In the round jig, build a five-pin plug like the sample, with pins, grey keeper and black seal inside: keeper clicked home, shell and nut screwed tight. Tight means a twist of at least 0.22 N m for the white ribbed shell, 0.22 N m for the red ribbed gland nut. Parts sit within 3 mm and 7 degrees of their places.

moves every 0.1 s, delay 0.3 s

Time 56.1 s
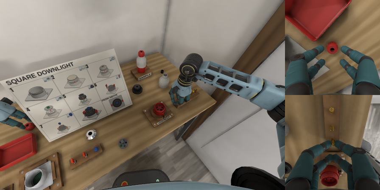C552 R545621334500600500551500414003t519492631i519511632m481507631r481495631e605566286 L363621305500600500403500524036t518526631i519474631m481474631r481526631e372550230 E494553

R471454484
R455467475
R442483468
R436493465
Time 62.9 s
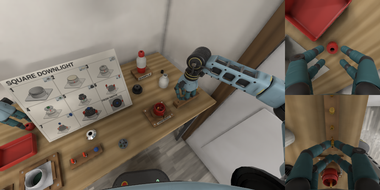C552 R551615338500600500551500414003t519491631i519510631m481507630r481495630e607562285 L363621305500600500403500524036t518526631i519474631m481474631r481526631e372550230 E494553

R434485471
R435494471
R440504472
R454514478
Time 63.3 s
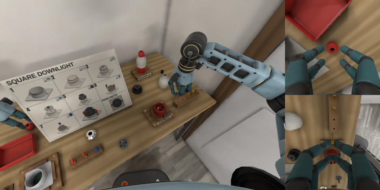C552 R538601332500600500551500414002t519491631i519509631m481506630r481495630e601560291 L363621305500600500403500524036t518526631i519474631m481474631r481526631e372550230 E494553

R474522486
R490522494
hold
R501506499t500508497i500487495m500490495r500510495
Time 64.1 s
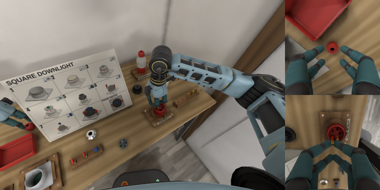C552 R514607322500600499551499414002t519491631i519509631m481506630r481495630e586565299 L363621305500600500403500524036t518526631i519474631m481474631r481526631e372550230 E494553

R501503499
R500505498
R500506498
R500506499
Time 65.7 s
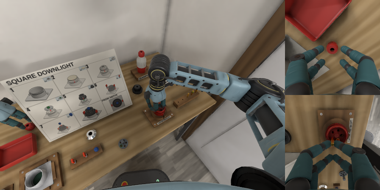C552 R514614322500600500551500414003t519490631i519510631m481507630r481495630e587568298 L363621305500600500403500524036t518526631i519474631m481474631r481526631e373550230 E494553

hold
Rt500502499i500496499m500498499r500502499
R501500499500499500500t500501500i500501500m500501500r500501500
Rt500498500i500502500m500502500r500498500
R502499500t500496500i500504500m500504500r500496500
R508493503t500493500i500506500m500507500r500491500
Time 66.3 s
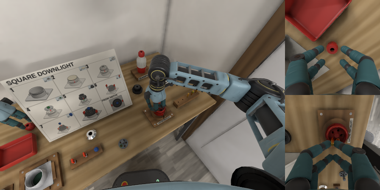C552 R514615322500600500551500414004t519490631i519510631m481507630r481494630e587568298 L363621305500600500403500524036t518526631i519474631m481474631r481526631e373550230 E494553

R518489507500501501500r500491500
R533492514t500497500
R547498520m500503500
R556504525
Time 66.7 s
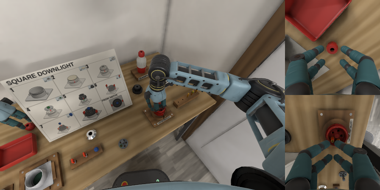C552 R515614322500600500552500414011t519486631i519513631m481511630r481491631e587567298 L363621305500600500403500524036t518526631i519474631m481474631r481526631e373550230 E494553

R560506527
R560507527
R560507526
R558507526
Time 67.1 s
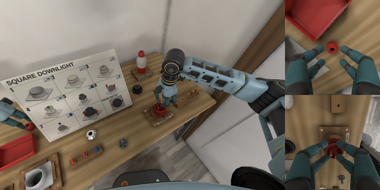C552 R528613328499600500551500414018t519483631i519517632m481516631r481484631e596565293 L363621305500600500403500524036t518526631i519474631m481474631r481526631e373550230 E494553

R555509524
R540515517r500499500
R524519509
R510516503
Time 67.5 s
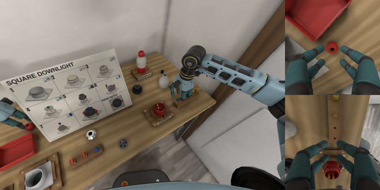C552 R548615337499600499551500414018t519483631i519517632m481516631r481484631e605563287 L363621305500600500403500524036t518526631i519474631m481474631r481526631e372550230 E494553

hold
hold
hold
hold
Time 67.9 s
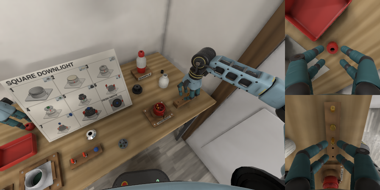C552 R558621342499600499551500414018t519483631i519517632m481516631r481483631e608563284 L363621305500600500403500524036t518526631i519474631m481474631r481526631e372550230 E494553

R500500498
hold
hold
R500499498
hold
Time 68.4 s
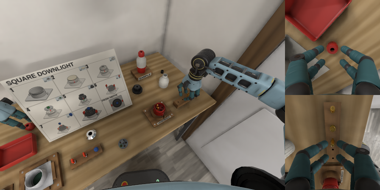C552 R558622342500600500551500414018t519483631i519517632m481516631r481483631e608564284 L363621305500600500403500524036t518526631i519474631m481474631r481526631e372550230 E494553

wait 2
Rt500505500i500494499m500496500r500504500
hold
Ri500494499
Rt500505500i500495500m500496500r500504500
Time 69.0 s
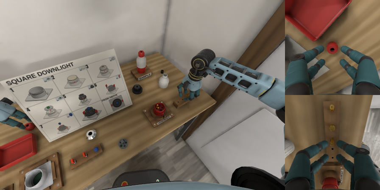C552 R558621342500600500551500414018t519483631i519517632m481516631r481483631e608564283 L363621305500600500403500524036t518526631i519474631m481474631r481526631e372550230 E494553

Rt500505500i500495500m500496500r500504500
Rr500504500
Rt500499500i500501500m500496501r500504501
Rm500496500r500504500
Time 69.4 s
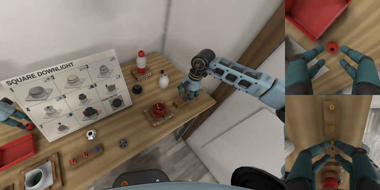C552 R558621342500600500551500414006t519489631i519511631m481512631r481488631e608564283 L363621305500600500403500524036t518526631i519474631m481474631r481526631e372550230 E494553

Rm500496500r500504500
R501499499t500503499i500496499m500499499r500502499
R501495499t500506498i500491497m500495497r500506497
R501485499t500508497i500487495m500491495r500509495
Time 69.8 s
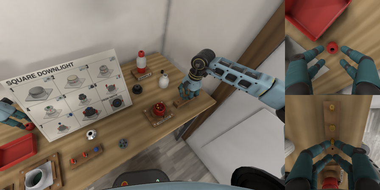C552 R558621342500600500551500414007t519489631i519512632m481508631r481492631e608564283 L363621305500600500403500524036t518526631i519474631m481474631r481526631e372550230 E494553

R500474499t500506498i500491496m500493497r500506497e501488503
R495460497r500506497
R487452493
R471456486t500507498i500490496m500492497r500508497
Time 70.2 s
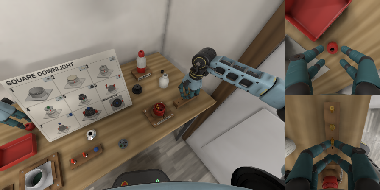C552 R558619341500600500551500414003t519491631i519509631m481506630r481494630e608563283 L363621305500600500403500524036t518526631i519474631m481474631r481526631e372550230 E494553

R457466479t500507497i500488495m500491496r500509496
R446479475t500508496i500487494m500489495r500510495
R441486472t500509496i500485493m500488494r500512494
R439491471
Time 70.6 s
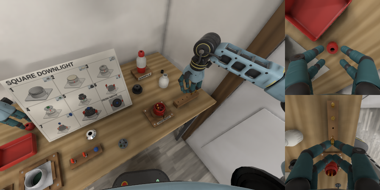C552 R552604339499600500551501414002t519491631i519509631m481506630r481494630e608558285 L363621305500600500403500524036t518526631i519474631m481474631r481526631e372550230 E494553

R440494471
R447503474
R457513479
R473522486
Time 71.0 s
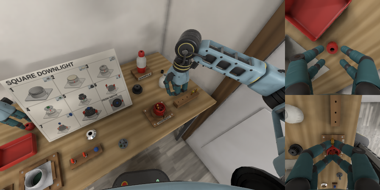C552 R532599330500600500551500414002t519491631i519509631m481506630r481494630e600558293 L363621305500600500403500524036t518526631i519474631m481474631r481526631e372550230 E494553

R487523493500499500500
R497517497
hold
hold
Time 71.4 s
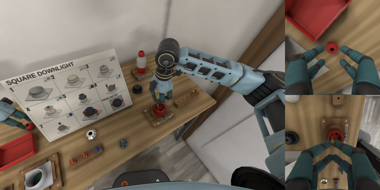C552 R519604324500600500551500414002t519491631i519509631m481506630r481494630e590561298 L363621305500600500403500524036t518526631i519474631m481474631r481526631e373550230 E494553

hold
hold
R499501498
R498503498
R498504498
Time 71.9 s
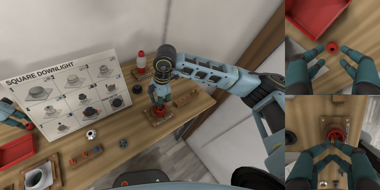C552 R518607324500600500552500414002t519491631i519509631m481506630r481494630e589563298 L363621305500600500403500524036t518526631i519474631m481474631r481526631e373550230 E494553

R500504498
R501504499
R502504499
R501505499
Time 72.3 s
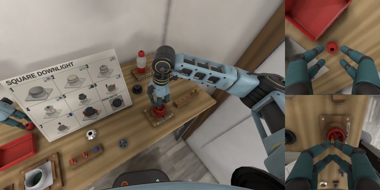C552 R517608323500600500552500414002t519491631i519509631m481506630r481494630e589563298 L363621305500600500403500524036t518526631i519474631m481474631r481526631e373550230 E494553

R501506499
R501509499
R501512500
R501515500
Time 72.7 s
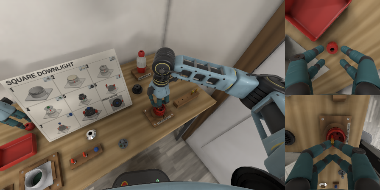C552 R517610323500600500552500414002t519491631i519509631m481506630r481494630e589564298 L363621305500600500403500524036t518526631i519474631m481474631r481526631e373550230 E494553

R501516500
R501512499
R501507499
hold
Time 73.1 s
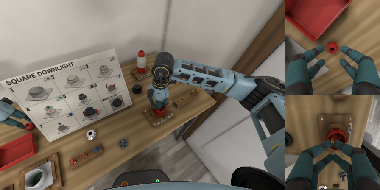C552 R517614323500600500552500414002t519491631i519509631m481506630r481494630e589565298 L363621305500600500403500524036t518526631i519474631m481474631r481526631e373550230 E494553

hold
hold
R501499499500501500500t500506497i500489495m500491496r500509496
Rt500502500i500496499m500497499r500503499
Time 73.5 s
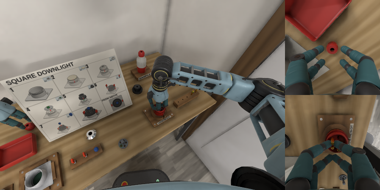C552 R517617323500600500552500414002t519492631i519509631m481506630r481494630e589567297 L363621305500600500403500524036t518526631i519474631m481474631r481526631e373550230 E494553

Rt500499500i500501500m500501500r500499500
R501497500t500497500i500503500m500503500r500497500
R504485501t500495500i500505500m500505500r500495500
R510473504t500492500i500507499m500508500r500492500
R528475512t500495500i500505500
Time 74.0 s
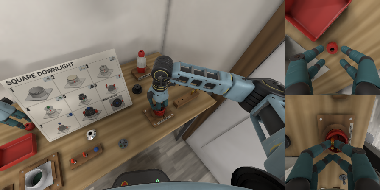C552 R517617323500600500551500414003t519491631i519510631m481507630r481493630e589567297 L363621305500600500403500524036t518526631i519474631m481474631r481526631e373550230 E494553

R547487520m500506501r500494501
R561499527
R567507529
R568509530500500500500r500499500
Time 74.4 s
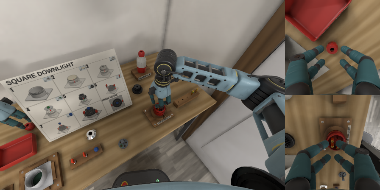C552 R520610325500600500551500414016t519484631i519516631m481513630r481487630e591564297 L363621305500600500403500524036t518526631i519474631m481474631r481526631e373550230 E494553

R567510530
R567511530
R564513528
R549518521
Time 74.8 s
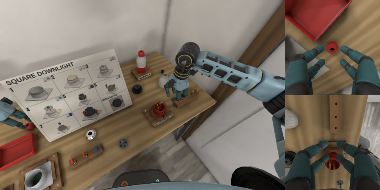C552 R541611335500600500551500414017t519483631i519517631m481516631r481484631e603562289 L363621305500600500403500524036t518526631i519474631m481474631r481526631e372550230 E494553

R530522513
R513518505
hold
hold
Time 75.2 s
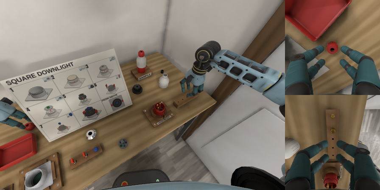C552 R562616344499600499551500414017t519483631i519517631m481516631r481484631e609561284 L363621305500600500403500524036t518526631i519474631m481474631r481526631e372550230 E494553

hold
R501500499
hold
Rt500504500i500495500m500495500r500505500
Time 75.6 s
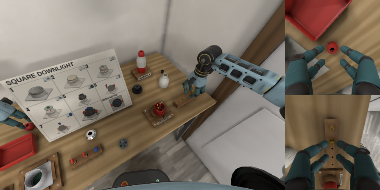C552 R565620346500600499551500414017t519483631i519517631m481516631r481484631e609562283 L363621305500600500403500524036t518526631i519474631m481474631r481526631e372550230 E494553

hold
Rt500504500i500495500m500494500
Rt500504500i500495500m500494500r500505500
Rt500504500i500495500m500495500r500505500
Rt500499500i500499500m500494500r500505500
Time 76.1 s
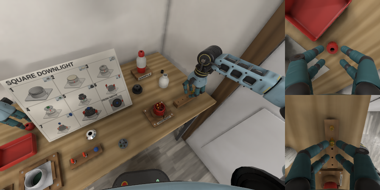C552 R565620346500600500551500414012t519486631i519514631m481513631r481486631e609562283 L363621305500600500403500524036t518526631i519474631m481474631r481526631e372550230 E494553

Rt500499500r500505500
Rt500502499i500496498m500498499r500502499
R500499499t500508497i500490496m500493496r500507496
R500497499t500511496i500485494m500488493r500512494
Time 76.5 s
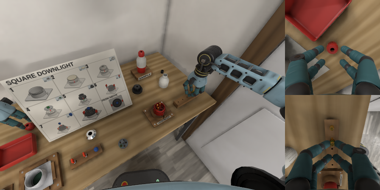C552 R565620346500600500551500414007t519488631i519512632m481508631r481492631e609562283 L363621305500600500403500524036t518526631i519474631m481474631r481526631e372550230 E494553

R500489499t500511496i500484493m500486493r500513493
R501477499
R496462496
R487450491t500506497i500489495m500492496r500508496
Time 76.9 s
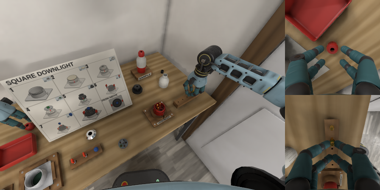C552 R565620346500600500551500414005t519489631i519510631m481505630r481493630e609562283 L363621305500600500403500524036t518526631i519474631m481474631r481526631e372550230 E494553

R472451482t500507497i500487495m500490495r500509496
R455463472t500508497i500486494m500489495r500511495e492489511
R443477465t500510496i500484493m500487493r500512494e487494515
R437487460e482500518
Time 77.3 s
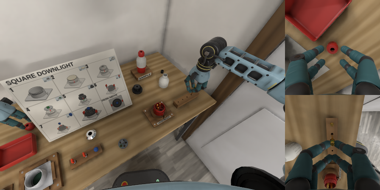C552 R564609345500600500551500414005t519490631i519510631m481505630r481494630e610559283 L363621304500600500403500524036t518526631i519474631m481474631r481526631e372550230 E494553

R436491459
R435492458m500488494
R438497460499500501500
R442506463
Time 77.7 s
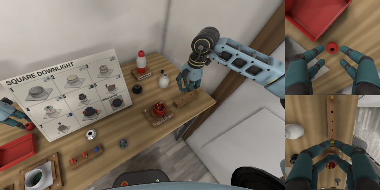C552 R547599335501600501551500414004t519490631i519510631m481505630r481494630e606556288 L363621305500600500403500524036t518526631i519474631m481474631r481526631e372550230 E494553

R456516471
R474524482
R490523491
hold
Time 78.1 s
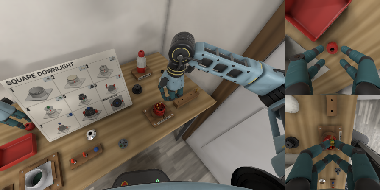C552 R526598322501600500551500414004t519490631i519510631m481505630r481494630e596558295 L363621305500600500403500524036t518526631i519474631m481474631r481526631e373550230 E494553

R501506498
Rt500506497i500489495m500492496r500508496
Rt500504499i500493497m500496498r500504498
hold
